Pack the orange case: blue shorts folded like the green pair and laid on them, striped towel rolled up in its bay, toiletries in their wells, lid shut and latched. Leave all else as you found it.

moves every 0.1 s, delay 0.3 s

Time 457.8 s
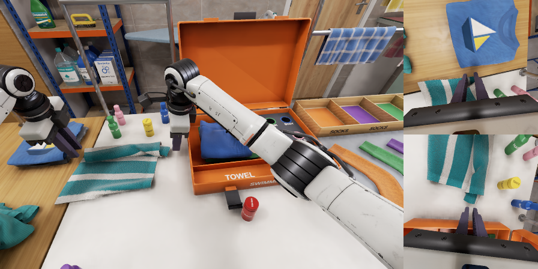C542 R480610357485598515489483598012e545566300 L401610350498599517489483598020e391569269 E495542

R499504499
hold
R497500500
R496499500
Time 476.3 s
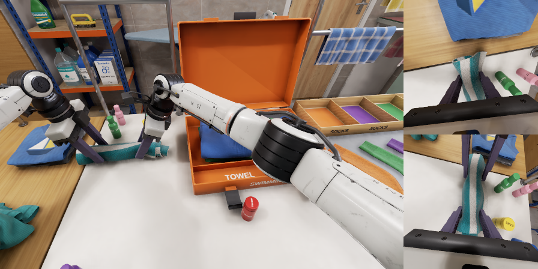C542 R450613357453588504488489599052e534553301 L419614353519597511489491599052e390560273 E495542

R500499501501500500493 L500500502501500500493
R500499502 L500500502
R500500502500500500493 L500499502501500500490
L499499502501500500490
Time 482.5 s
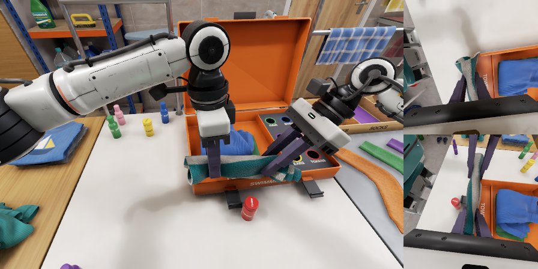C542 R538592320443581487487507599023e622556275 L508588317509599492488509599025e434538296 E495542

R501499508493499497500 L499500508493500498500
R500501507495499499500 L500501507495499499500
R500501504498500500500
L500500500499500501500
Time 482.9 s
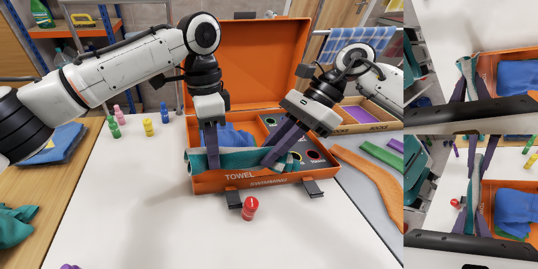C542 R538589324446581476486519597023e616555282 L508586321512597480487521597025e437538297 E495542

hold
hold
R500500500
hold
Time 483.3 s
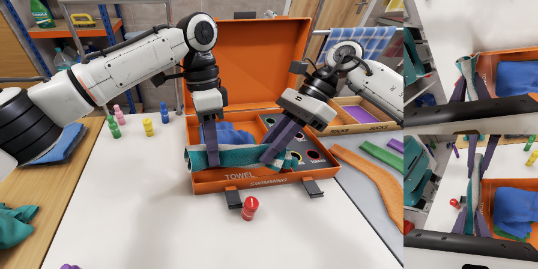C542 R538589327447580471486525596023e613555285 L508586323514596474487528595025e440538297 E495542

hold
R500505504497500500500 L500504505497500500500
R500509509494499501500 L499508509495499501500
R500510510493499501500 L499509510494499501500
R501510508494500500500 L500508509494499501500
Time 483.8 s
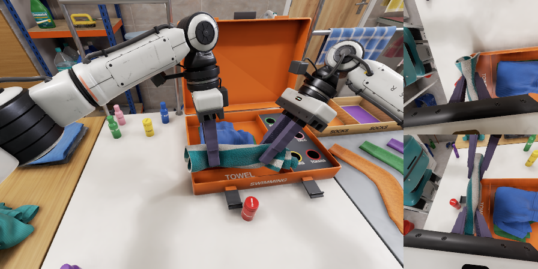C542 R538589327447580471486525596023e613555285 L508586323513596474487528595025e440538297 E495542

R501510505494500500500 L500509506494499501500
R502511503495500500500 L500509503495499501500
R501511502497499500500 L500510501497500501500
R502512500 L500510500499500501500
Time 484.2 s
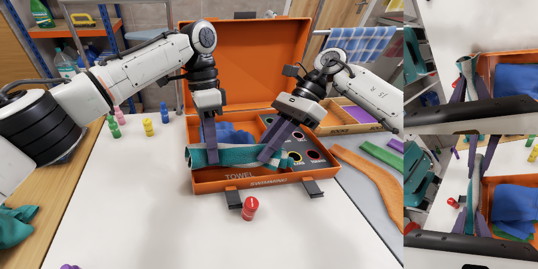C542 R538593330446576463485534593023e607557289 L508590327513593466485536592025e447539297 E495542

R502513500499500500500 L500511500
R502513500 L500512500500500501500
R501513500 L500512500499500501500
R501511500500500500500 L500510500
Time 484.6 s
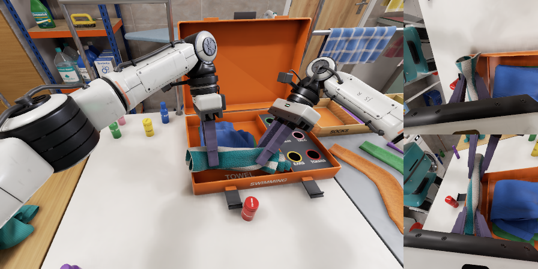C542 R538597331446574459484539591023e605559291 L508594328513591461484541590025e453540296 E495542

R502509500499500500500 L501508500
R502506500499500500500 L501507500500500501500
R503504500 L502505500
R504502500500500499500 L503504500500500499500
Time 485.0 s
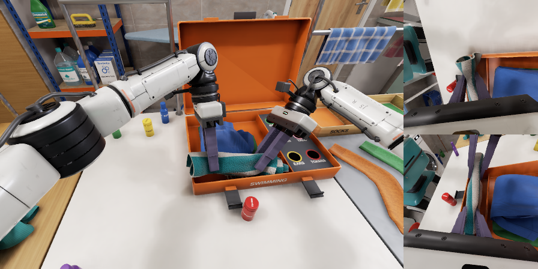C542 R539603331446573458484539590023e604561290 L508599328512591460484542589025e454543296 E495542

R505501500 L504503500
R505501500500500498500 L504503500
R506501500 L505502500500500499500
R506501500500500499500 L505502500
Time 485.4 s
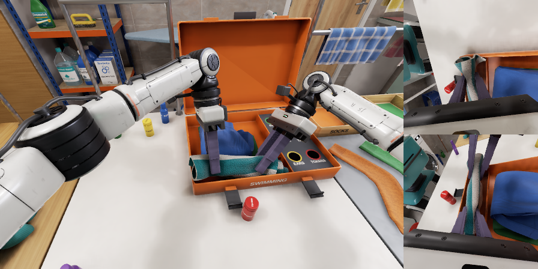C542 R540606331446573458484540590023e604561290 L509602328512591460484542589025e455544295 E495542

R506501500500500499500 L505501500500500499500
R507501500500500499500 L506501500
R505500501500500499500
hold
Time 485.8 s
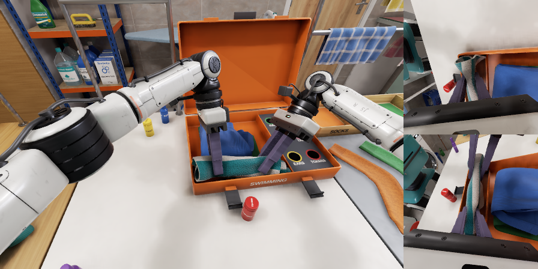C542 R542606331447574458484540590023e605561290 L512603328514591460484542589025e457545295 E495542

hold
hold
R500498499500499500500 L499497498499499500500
R499496498499498500500 L499495495499498501500
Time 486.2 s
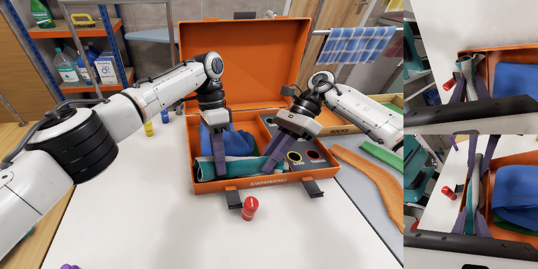C542 R544606331448574458485540590023e606561289 L513603328514591460484542589025e459544295 E495542

R499495497499497501500 L498494495499498501500
R499496497499497501500 L498494495498498501500
R499496498498498501500 L499495495498498501500
R499496498498498501500 L499495495498498501500
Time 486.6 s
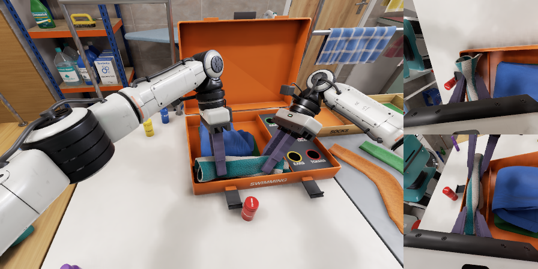C542 R544605331448574456483541590023e605560290 L513602326514590460482542589025e457545295 E495542

R499495498499497500500 L499494495498497501500
R500495498499497500500 L499494495
L499497497499499501500
hold
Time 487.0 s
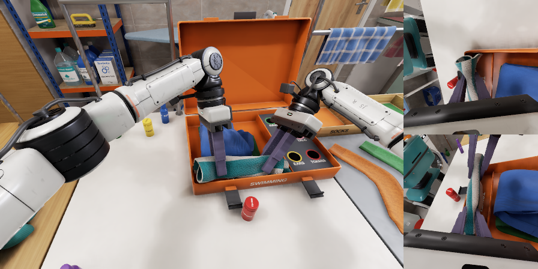C542 R543603329448572453479543588023e604560291 L513600324515590458479544587025e455545295 E495542

hold
hold
R500501501 L500501501500501500500
R501503502500501499500 L500503503500501499500
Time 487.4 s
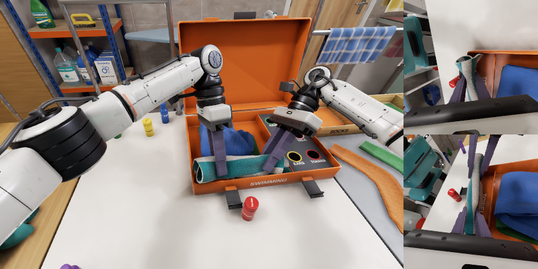C542 R543602329449571451477543587023e603560292 L513599323515589458477545586025e454545295 E495542

R501503503 L500504504500501499500
R501503503500501499500 L499504504500501499500
R501503504501501498500 L499504506501502499500
R500502505502502498500 L499504507502502499500
R500502506503502499500 L500503507503502499500
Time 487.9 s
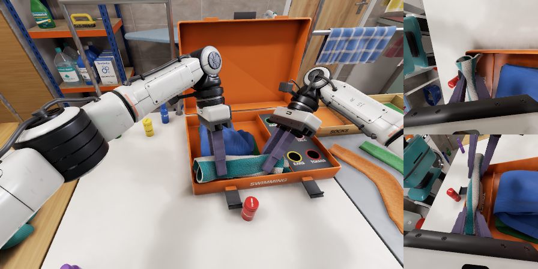C542 R543603330449572452478543588023e603560292 L513599324516589458478545587025e455545295 E495542

R501502507503502499500 L500503508503502499500
R501501506502502498500 L499503508502502499500
R501501505502502498500 L499503506502502499500
R500502504504501499500 L500503505504501500500
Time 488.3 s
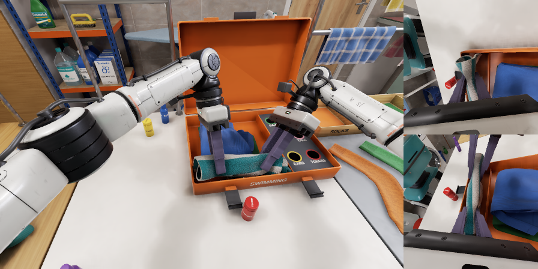C542 R543604332449573455481542589023e603560292 L513601327516590459481544588025e456545295 E495542

R501502503505501499500 L500504504505501500500
R501502502505501499500 L499504503506501499500
R500502502505502499500 L499504503506501499500e484500503
R500502502506502499500 L499504503505502499500
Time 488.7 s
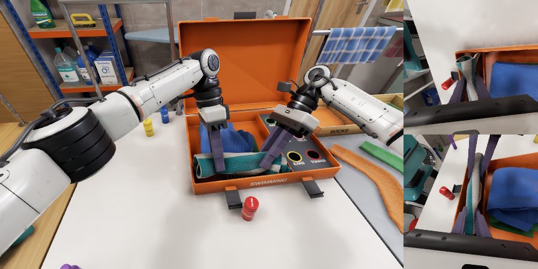C542 R543605334450577460484537591023e603559291 L513603330516591463484539591025e457544295 E495542

R501502502505501499500 L500503502505501499500
R501501501503500500500
hold
L500500500500501500500
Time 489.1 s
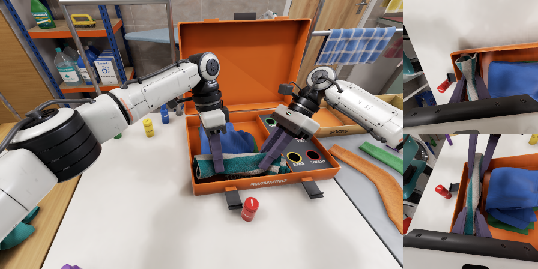C542 R543607335450580468487530595023e607560289 L513605332517594471487532594025e451546296 E495542

hold
hold
R500500501501503500500 L500500505501502500500
R500500501501505500500 L499500509501505500500
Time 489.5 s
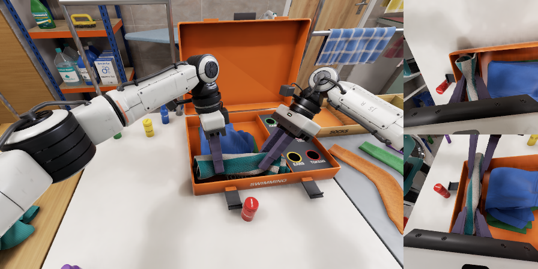C542 R543607335450581470487527595023e608560288 L513606332518595473487529595025e449546296 E495542

R500500501501505500500 L499500509501506501500
R500500501502505500500 L499500507502505501500
R500500501502505500500 L499500505502505500500
R500500501501505500500 L499500503502505500500
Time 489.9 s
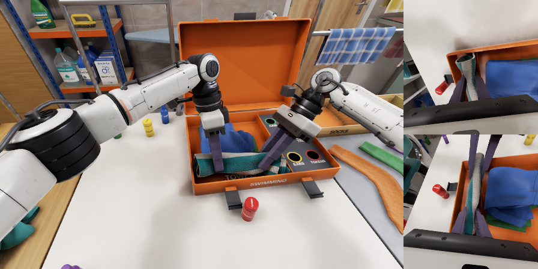C542 R543607336449581472491527596023e609560287 L512606334517595473491529595025e452545296 E495542

R501501500501503499500 L500500501502502500500
R501501499501499499500 L500501499
R500501499501498499500 L499502498501498499500
R500502500501498499500 L500503497501497499500
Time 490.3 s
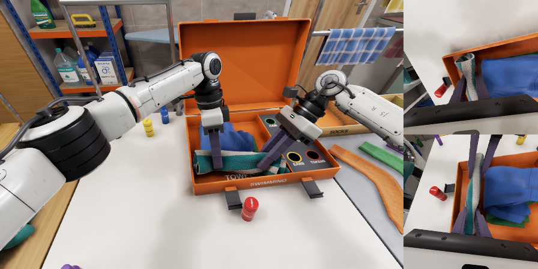C542 R543607336447582478498525597023e612560284 L512606336514595474498527596025e456544295 E495542

R501502499501498499500 L500503496501498499500
R501502499500498499500 L500503495501498499500
R501502498500498499500 L500503496500498499500
R500502498501497498500 L500503496500498499500
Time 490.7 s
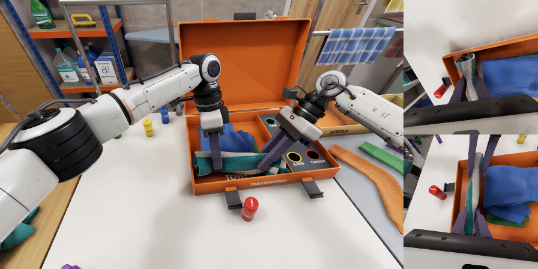C542 R543608336448583479497523597023e612560284 L512607335516596476496525597025e451546296 E495542

R501502498 L500503495500498499500
R500502499500498499500 L500504494500498499500
R501502498500498498500 L500506493499498499500
R501501498500498498500 L500507493498498498500
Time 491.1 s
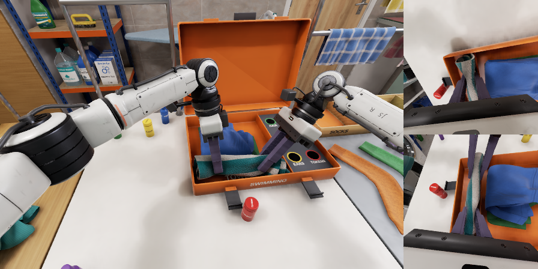C542 R543609335451584477493522597023e612560285 L512608333518596478493524597025e447548296 E495542

R501501499500498499500 L500508492
R500502499500499499500 L500509491497499500500
R500502499500499499500 L500510491
R500501499500499499500 L500510490496500500500
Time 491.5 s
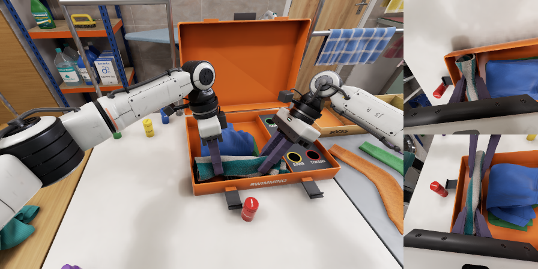C542 R543609334453585476491522597023e611560285 L513608333522596480491522597025e443549296 E495542

R501501499500499499500 L500511490496499500500
R501501499500499499500
R500501500 L500512489495500500500
R500501500
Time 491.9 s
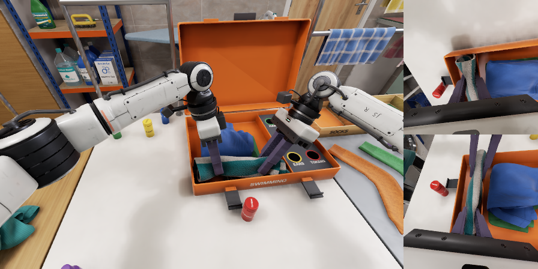C542 R543610334454586475490522597023e611560286 L513608333523596482490521597026e441550296 E495542

hold
hold
L500508492
L500505495
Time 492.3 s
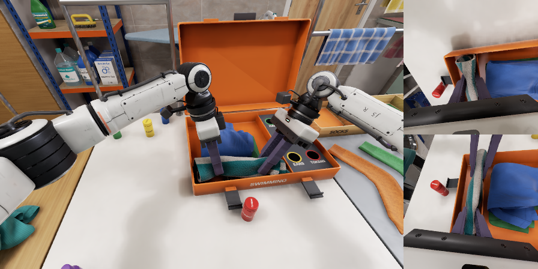C542 R543610334455586475489522597023e611560286 L513608333524596483489520597026e440550296 E495542

L499502496
L499500498
L500499499
L500498500
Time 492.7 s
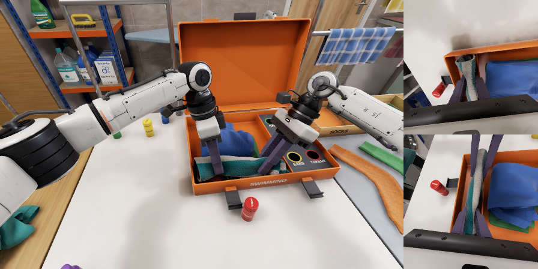C542 R543610334455586475489522597023e611560286 L513608333524595481489522597025e441550296 E495542

L500498499
L500499497
R501500499 L499500495
R501500498 L500501494
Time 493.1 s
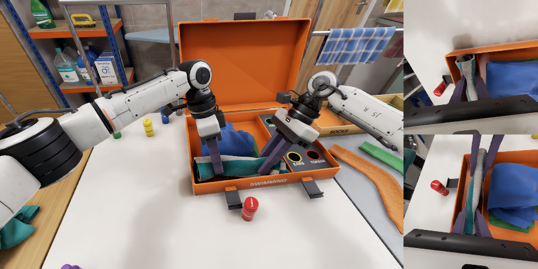C542 R543610334455586475489522597023e611560286 L513607333524595479489524596025e442550296 E495542

R500501498 L500501494
R500501499 L500501495
L500501497
R501501499 L500502498
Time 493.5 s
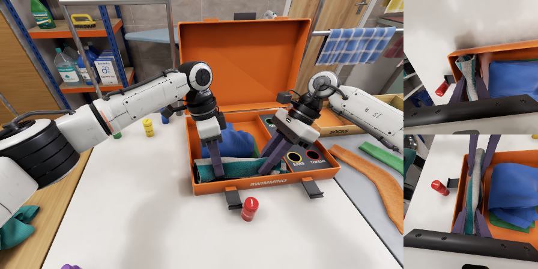C542 R544610333455586475489522597023e611560285 L513607330524595479489524596025e441550296 E495542

L500504499
L500505500
L500506500
R500501500 L500506499e497499500
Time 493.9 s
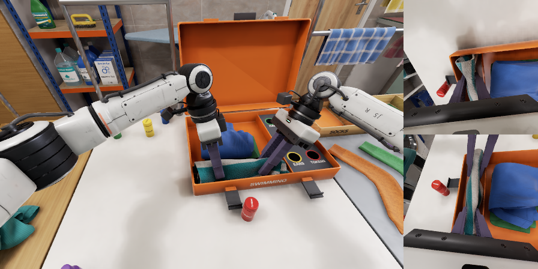C542 R544610333455586475489522597023e611560285 L513608329524595479489524596025e440551296 E495542

L500504500e498499500
hold
hold
hold
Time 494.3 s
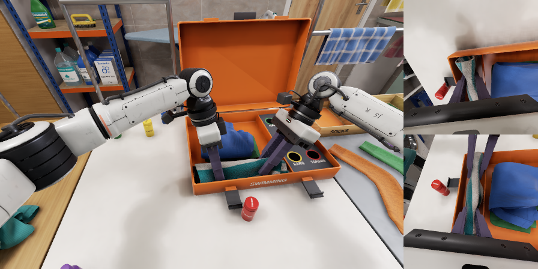C542 R544610333455586475489522597023e611560285 L513610329524595479489524596025e440551296 E495542

L500500499500500500505
L500500498500500500510
L500500498
L500500498500500501516
hold
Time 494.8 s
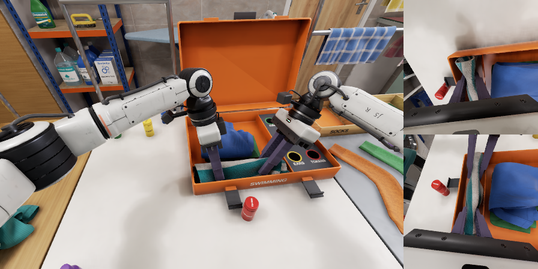C542 R544610333455586475489522597023e611560285 L513610329524595479489525596025e440551296 E495542

hold
L500500499500500500497
hold
L500500500500500500496
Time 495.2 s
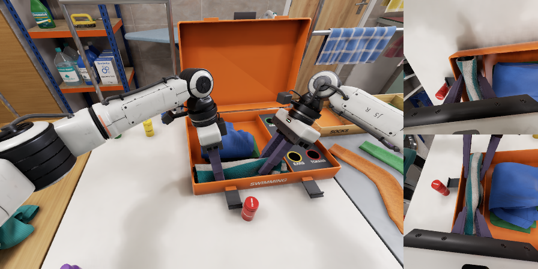C542 R544610333455586475489522597023e611560285 L513610328523595479489524596041e439551296 E495542

hold
L500500500500500500503
L500500500500500500504
L500498501
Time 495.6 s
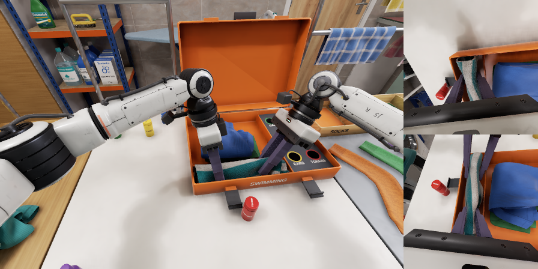C542 R544610333455586475489522597023e611560285 L513610328523595479489524596037e439551296 E495542

L499496501500500500503
L499494500
L499493500
L499492501
R500501500500500500507 L498492501500500500506
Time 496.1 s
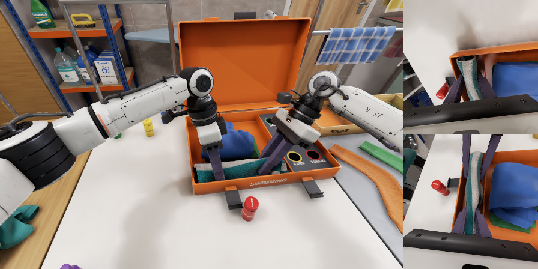C542 R544610333455586475489522597023e611560285 L513609328523595479489524596041e439551296 E495542

L498492502
R500500499500500500513 L498492503500500500505
L498492504
R500500500500500500506 L498493504500500500506
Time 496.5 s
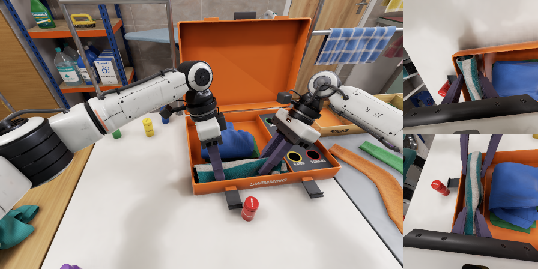C542 R544610333455586475489522597023e611560285 L512606328523595479489524596047e439549296 E495542

R500500500 L498492503
R500499499 L498491502
R501497500 L497490501501500500500
R502496501 L497488500502500500500
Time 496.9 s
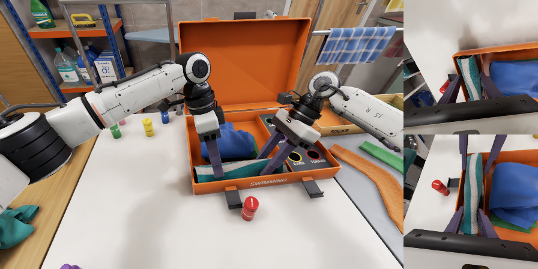C542 R544610333455586475489522597042e611560285 L511602330523595479489524596058e439547296 E495542

R502494501 L497486499503500500500
R503492501 L496485499503500500500
R504491501 L496485499503501500500
R504491501500500500505 L496485498503500501500e493490500
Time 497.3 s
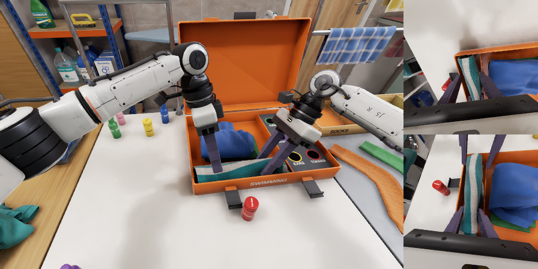C542 R544609333455586475489522597042e611560285 L510597330523595480489523597058e438545296 E495542

R503493502 L495487497503500501500e490490499
R502494503500500500509 L494488497503500500500
R502494503 L493489497503500500500
R502494503500500499514 L492489496503500501500
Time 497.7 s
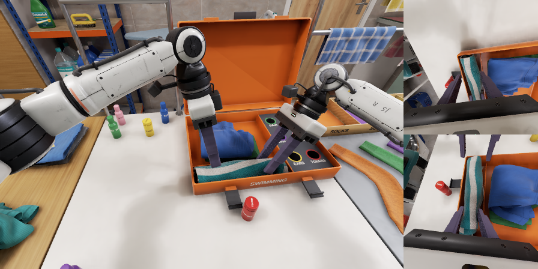C542 R546605333455586475489522597042e612558285 L509590330523596485489518598058e434541296 E495542

R503494504 L491490495503500501500
R503495503500500500504 L491491495503500500500
R502494502 L491492496503500500500
R502492502 L492493495503501501500
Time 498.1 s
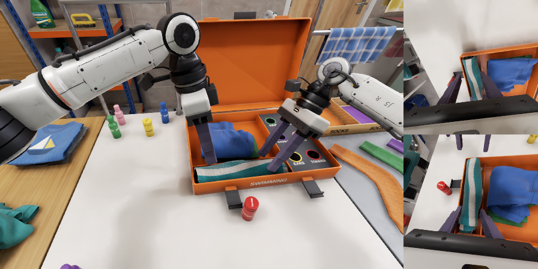C542 R547602334456586475489522597056e611557286 L505585328522597491488512599058e429539296 E495542

R502490501502500501500 L492494495502500501500
R502488499504500502500 L493495495502500500500
R503486497505500502500 L493495495503500500500
R503483495505500502500 L493496496503500500500
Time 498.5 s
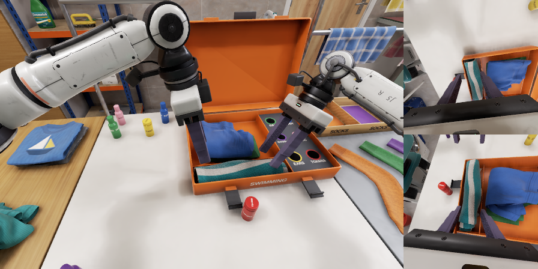C542 R548600336456586475489522597060e611555287 L502582327522598495489507599058e424537295 E495542

R503481494505500502500 L493497496503500501500
R502482493504500502500 L494498495502500501500
R501489495502500501500 L496499497501500500500
hold
